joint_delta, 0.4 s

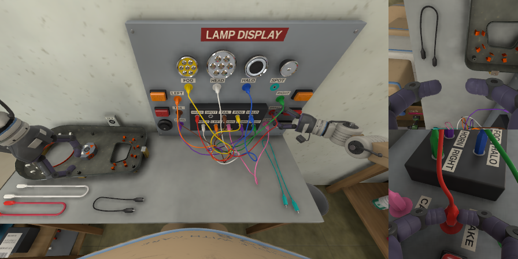R joints 56 57 -92 60 17 47 66, 541 -337 1020, 60 77 -22, 1 26 97, 9, tips 0 -15 130, 0 11 130. L joints 116 76 -108 126 -77 17 -30, 295 349 1071, 4 -29 -96, 99 13 0, 26, tips 0 22 130, 0 -21 131. Torso joints 607. Base. Head 0 50. Camera 92 0 1472, 64 0 -77, 0 -100 0

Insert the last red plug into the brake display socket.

R506480505464491516504491t500515489i500478485 L499497499496501500499501t500500500i500500500 B500500500
